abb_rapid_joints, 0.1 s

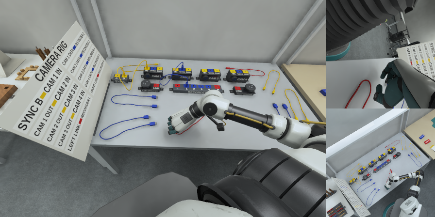R joints -18 66 130 87 -54 -83, 344 -261 821, 42 7 -91, -18 98 -1, 8, tips 18 30 107, 18 63 108, 6 43 74, -10 40 66, -22 39 59. Torso joints 311. Base. Head -29 50. Camera 87 -42 1403, 52 -31 -80, -48 -88 3
MoveAbsJ [-18.2,66.3,130.0,87.2,-53.7,-82.9], vmax, fine, tool0;
g_MoveTo 8.0;
Set_thumb [17.8,30.3,106.7];
Set_index [17.7,63.2,107.6];
Set_middle [6.4,43.4,73.9];
Set_ring [-9.7,40.4,66.1];
Set_little [-21.7,39.2,59.1];
Set_torso [311.2];
Set_base [0.0,0.0,0.0];
Set_head [-28.6,49.7];

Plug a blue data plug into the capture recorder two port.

MoveAbsJ [-18.7,68.1,130.5,88.2,-52.1,-82.5], vmax, fine, tool0;
g_MoveTo 8.3;
Set_thumb [17.3,29.5,106.9];
Set_index [17.6,62.8,107.6];
Set_middle [6.3,43.6,74.2];
Set_ring [-9.7,40.5,66.5];
Set_little [-21.5,39.1,59.1];
Set_base [0.1,0.1,0.0];
